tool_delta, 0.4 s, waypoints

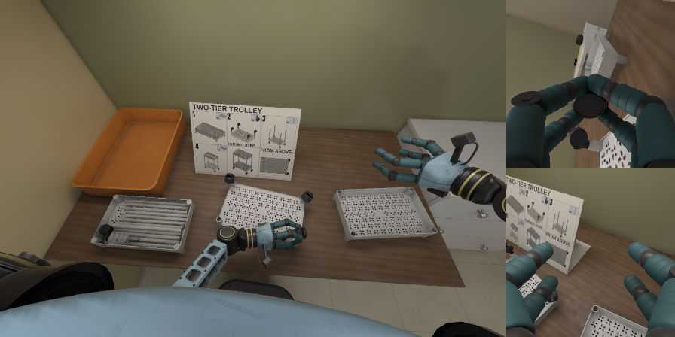R 343 385 304, -41 41 81, 89 0 45, 69, tips 19 -43 131, 19 43 131, -19 43 131, -19 -43 131. L 141 647 183, 99 6 10, -3 96 -28, 0, tips 21 3 126, 19 -6 127, -19 -14 130, -19 14 131. Base. Head 8 56. Camera 748, 0 83 56, 100 0 0

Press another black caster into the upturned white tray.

R500500500500500500501t500500500i500500500m500500500r500500500 L499503496507502500500t497482488i500531475m500540469r500458467
